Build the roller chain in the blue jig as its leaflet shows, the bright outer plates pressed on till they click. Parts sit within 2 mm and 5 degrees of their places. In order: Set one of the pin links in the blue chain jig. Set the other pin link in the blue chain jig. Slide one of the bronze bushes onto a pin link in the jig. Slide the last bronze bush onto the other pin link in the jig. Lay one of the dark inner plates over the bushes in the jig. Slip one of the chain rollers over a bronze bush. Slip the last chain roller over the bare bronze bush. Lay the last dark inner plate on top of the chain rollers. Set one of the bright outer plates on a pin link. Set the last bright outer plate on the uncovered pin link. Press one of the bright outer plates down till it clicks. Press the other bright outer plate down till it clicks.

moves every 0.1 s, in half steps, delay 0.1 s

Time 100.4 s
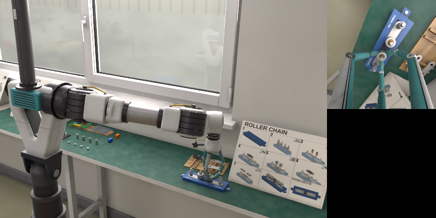C520 R560713588499600501552500586024t500482699i517510699m485509699e524609508

hold
R496496498
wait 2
Rt500505499i493496498m508496498
Rt500501500i500500501m500500501
Rt500499500i501500500m499500500
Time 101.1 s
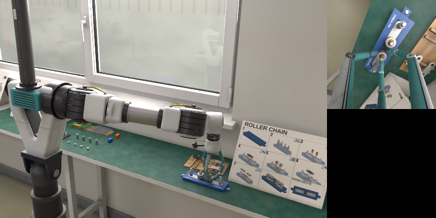C520 R560714588499600501552500586024t500482699i517510699m485509700e524609508

Rt500498500i501501500m499500500
Rt500498499i501501499m498501499
Rt500498499i502501499m498501499
Rt500496500i504502500m495502500
Ri503501500m496502500
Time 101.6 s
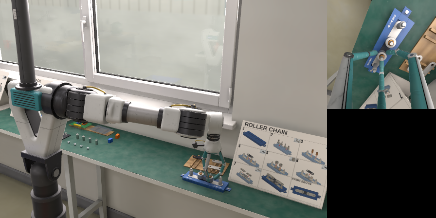C520 R560714588499600501552500586031t500478699i520512699m482511699e524609508

Rt500497500
Rt500499500
Rt500499500
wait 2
R498482499t500494500i505503500m495503500
R497466501
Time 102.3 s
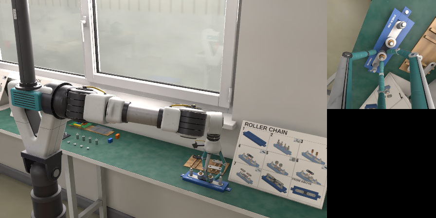C520 R560714588499600501552500586038t500475699i522512699m478513699e524609508

R495442509505500496500
R493428523509498491500
R489436557517496484500e498484490
R483456595523494476500
